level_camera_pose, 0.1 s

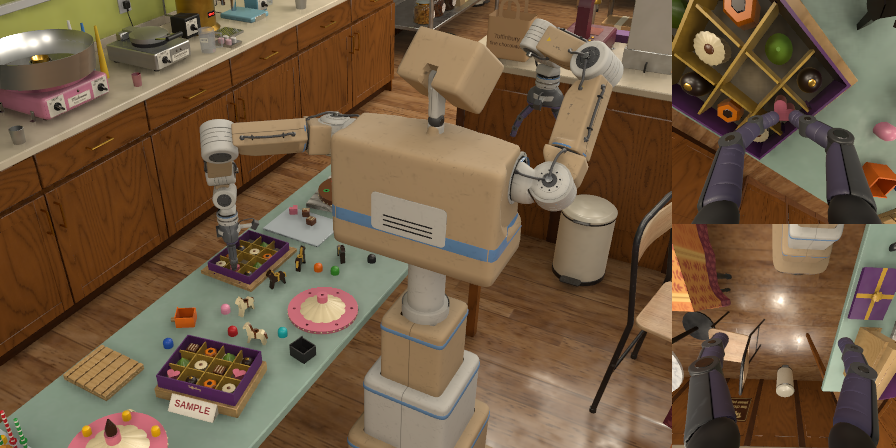R 525 872 1787, 0 100 0, -85 0 52, 126, tips 0 -74 146, 0 74 147. L -338 1252 1771, 0 100 0, 26 0 -96, 10, tips 0 14 146, 0 -13 146. Base. Camera 1298, -1 54 84, 100 3 0
R631718697500600500415500552126t500500500i500500500 L415813693500600500526500404010t500500500i500500500 B500500500

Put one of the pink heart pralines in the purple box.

L415814693500600500526500404000t500494498i500509496
